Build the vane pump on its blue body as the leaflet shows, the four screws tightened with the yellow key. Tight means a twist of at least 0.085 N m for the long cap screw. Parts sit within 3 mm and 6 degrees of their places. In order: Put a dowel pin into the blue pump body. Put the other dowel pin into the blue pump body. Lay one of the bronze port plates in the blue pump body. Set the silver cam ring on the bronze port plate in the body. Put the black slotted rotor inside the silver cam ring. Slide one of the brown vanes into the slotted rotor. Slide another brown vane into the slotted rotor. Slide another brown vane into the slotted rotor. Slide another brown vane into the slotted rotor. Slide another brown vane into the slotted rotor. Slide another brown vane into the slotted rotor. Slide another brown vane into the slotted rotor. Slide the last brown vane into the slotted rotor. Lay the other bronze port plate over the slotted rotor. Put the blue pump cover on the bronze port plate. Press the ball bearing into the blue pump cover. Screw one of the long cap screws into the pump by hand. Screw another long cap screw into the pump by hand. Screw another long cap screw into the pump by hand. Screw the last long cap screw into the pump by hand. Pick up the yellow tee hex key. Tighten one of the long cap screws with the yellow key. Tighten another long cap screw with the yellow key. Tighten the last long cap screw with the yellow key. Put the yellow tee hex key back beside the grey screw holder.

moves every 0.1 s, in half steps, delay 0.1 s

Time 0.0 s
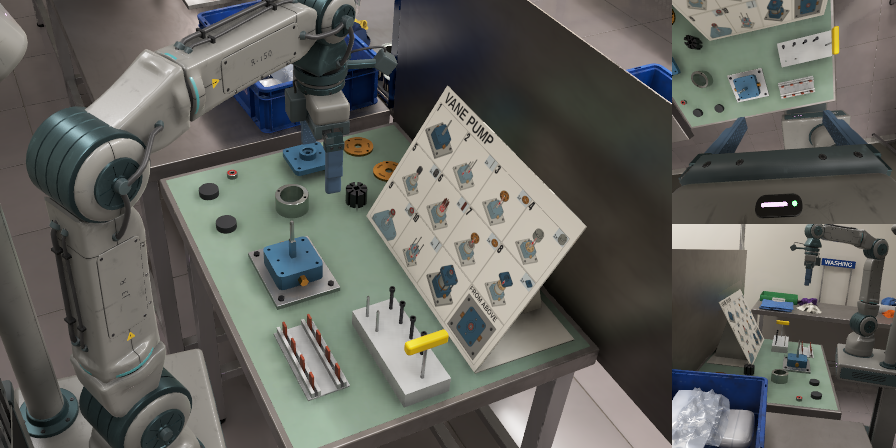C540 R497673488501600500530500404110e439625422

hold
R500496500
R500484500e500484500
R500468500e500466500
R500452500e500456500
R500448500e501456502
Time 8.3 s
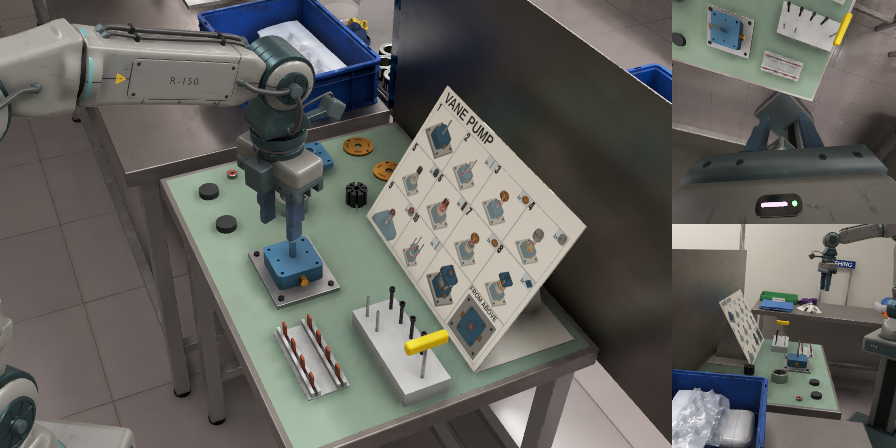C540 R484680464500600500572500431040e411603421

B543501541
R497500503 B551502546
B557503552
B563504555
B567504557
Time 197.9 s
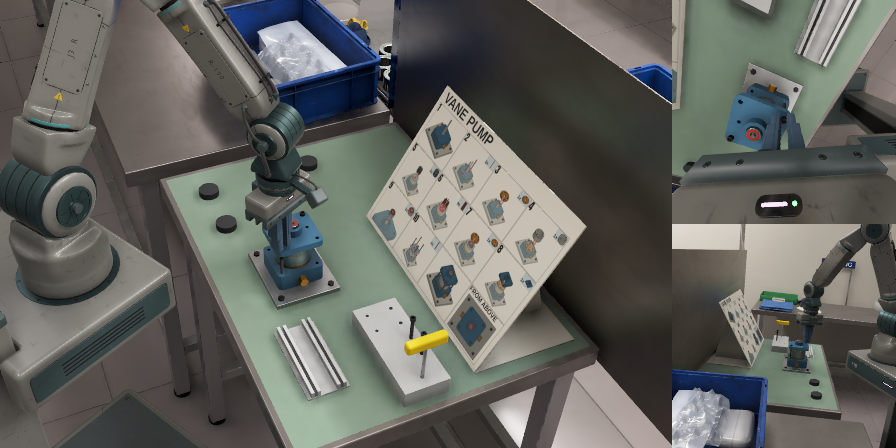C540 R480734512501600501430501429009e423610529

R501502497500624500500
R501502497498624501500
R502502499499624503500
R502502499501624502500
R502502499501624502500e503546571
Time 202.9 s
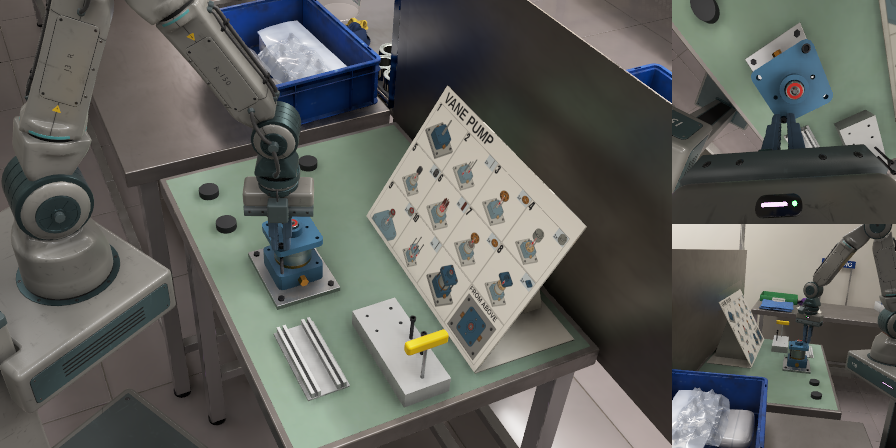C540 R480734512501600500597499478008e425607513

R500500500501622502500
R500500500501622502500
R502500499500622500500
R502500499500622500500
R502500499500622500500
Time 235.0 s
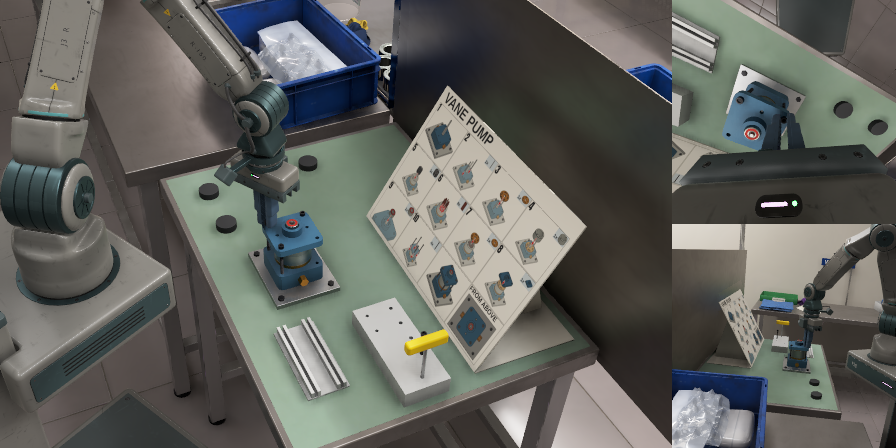C540 R474734527501600500432500573008e411618552

R500500500500526500500
R498500501500504500500
hold
hold
R498500501500448500507
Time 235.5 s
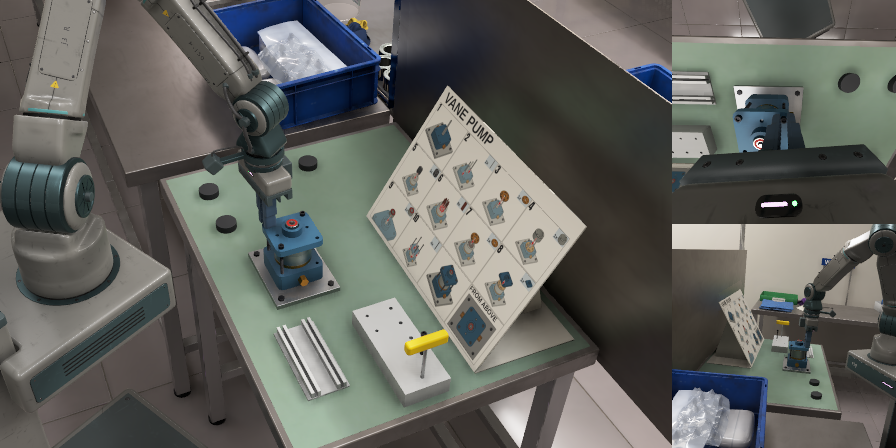C540 R474734527501600500449501586008e411619554

R498500501500400500500
R500500500500378500500
R501498497500376500500
R500498500500376500500
R500500500499378498500
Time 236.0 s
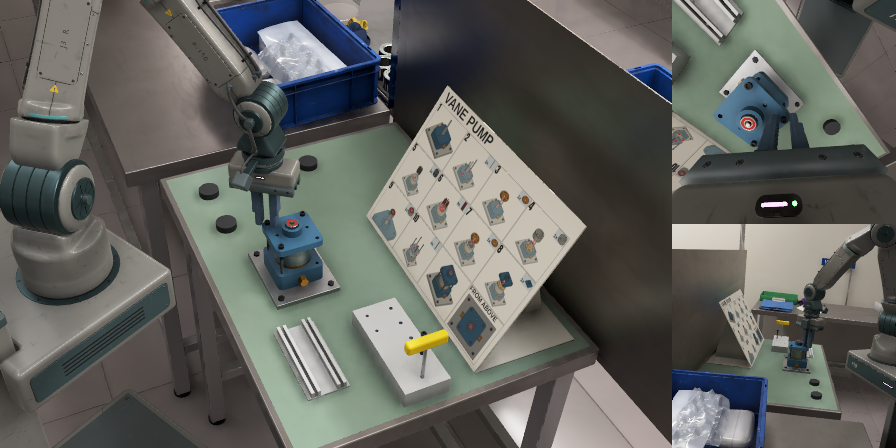C540 R473734528501600500401501512015e413613541

R500500500499378498500
R500500500498378501500
R500500500498378501500
R500500500500378500500
R499498498500378500500
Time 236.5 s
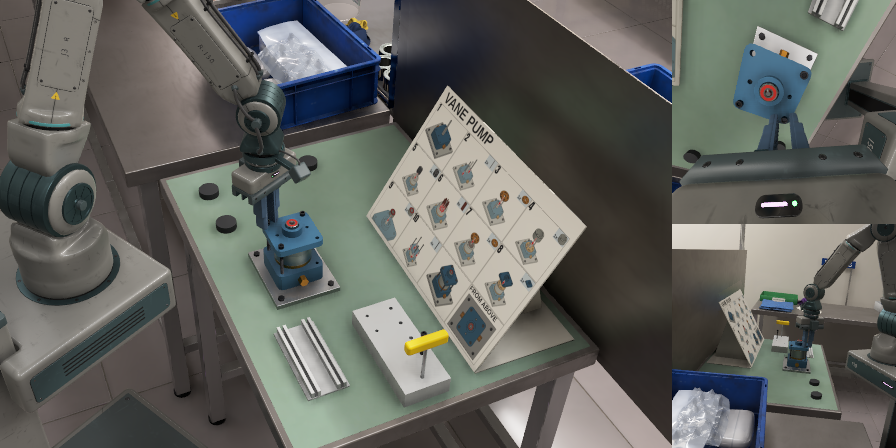C540 R473734528501600500456500410015e417608527

R499500498500378500500
R500500500500378500500
R500500500500378500500
R500500500500378500500e505498482
R500500500500378500500
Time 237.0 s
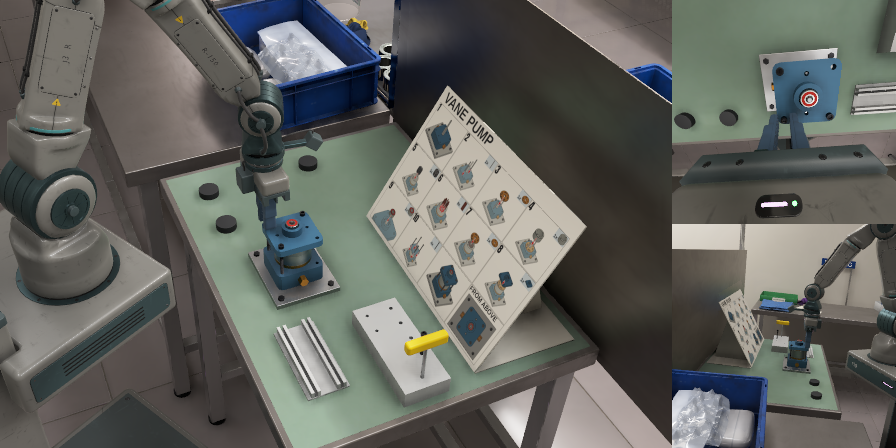C540 R474734527501600500561500421015e419606519

R500500500500378500500
R502500499500378500500
R500500500500378500500
R500500500499378498500
R499500498499378498500
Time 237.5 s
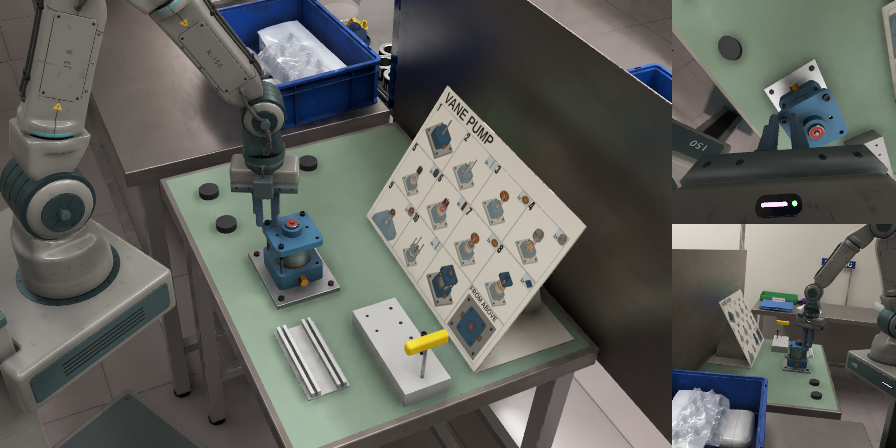C540 R474734528501600500600499510015e421606515

R500500500500376500500
R500500500500376500500
R500500500500378500500
R500500500500378500500
R502500499500386500500
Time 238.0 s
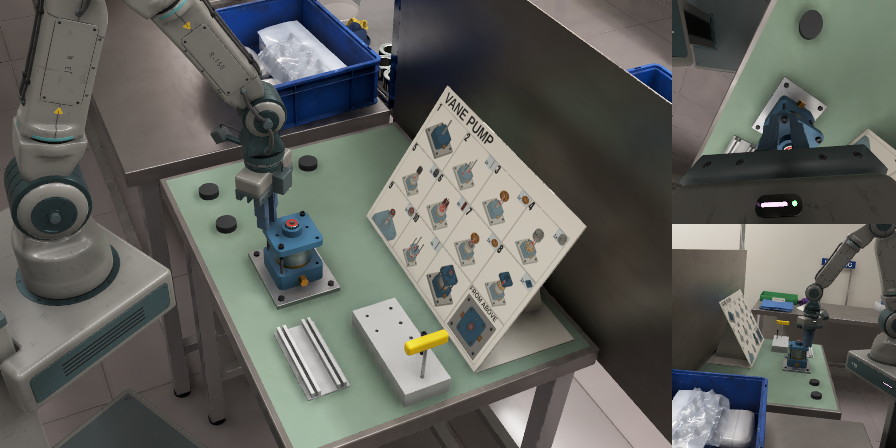C540 R474734528501600500524500597015e423606510

R500500500500428500500
R500500500500472500500
hold
R500500500
R500500500500510500492
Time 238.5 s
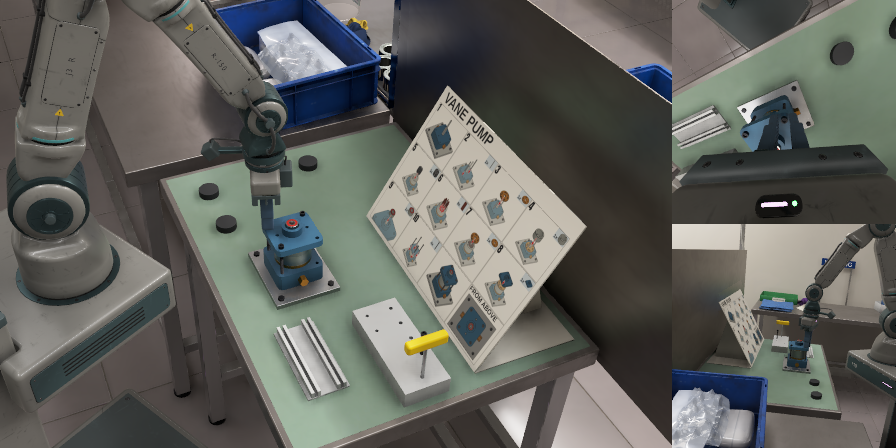C540 R474734528501600500491500600015e423606509

R500500500500552500500
R500500500500596500500
R499500498500618500500
R499500498500622500500e490500522
R500500500500622500497
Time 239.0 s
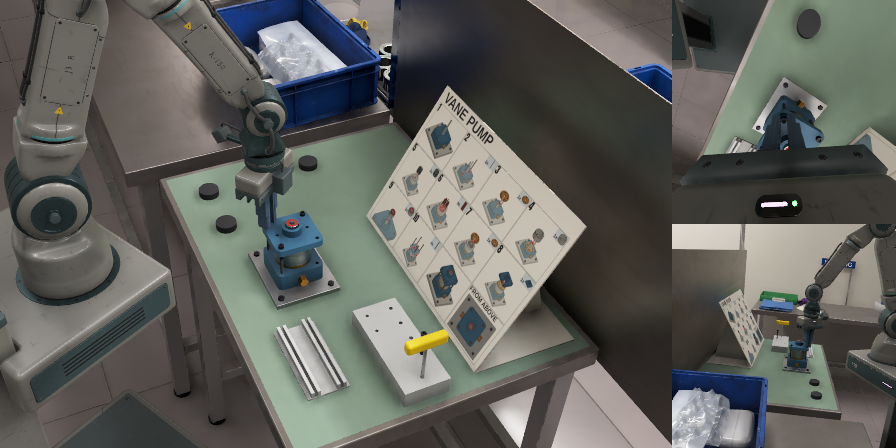C540 R474734528501600500556499583009e423606511

R500500500500622500504
R500500500500622500500
R500500500500622500500
R500500500500624500500
R500500500500624500500
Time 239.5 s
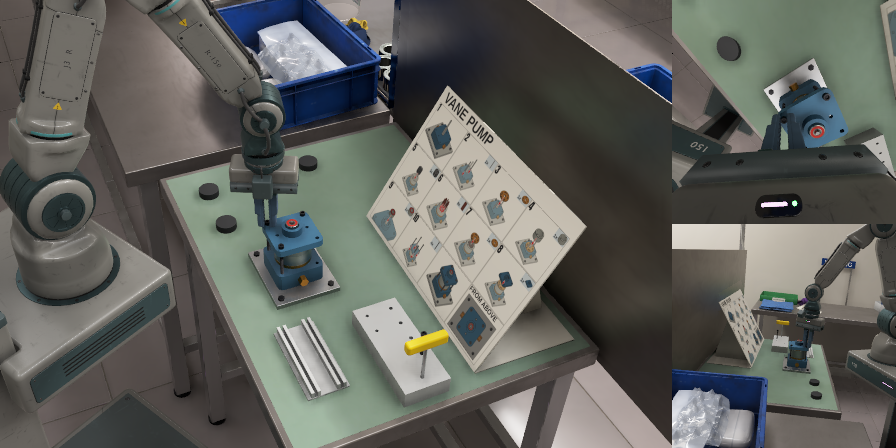C540 R474735528501600500599499485009e421606516

R500500500500622500500
R500500500500622500500
R500500500502622499500e492504527
R500500500502622499500
R500500500501622502500
